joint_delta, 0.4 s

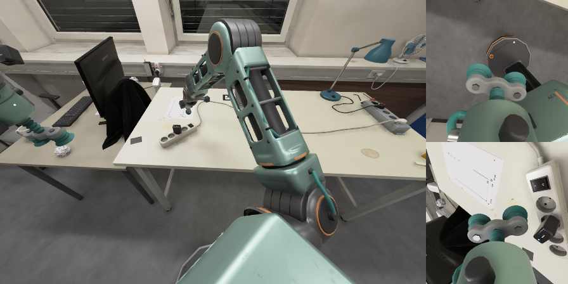R joints 132 13 -5 88 4 -3 -93, 714 -399 165, 62 -14 -77, -75 18 -64, 40. L joints 153 10 61 89 65 -64 126, 457 49 424, 0 -14 -99, -71 -69 10, 40. Torso joints 676. Camera 108 -53 626, 50 -45 -74, -67 -74 0

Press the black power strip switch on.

R507498499504501496501500 L500501500501500500500500
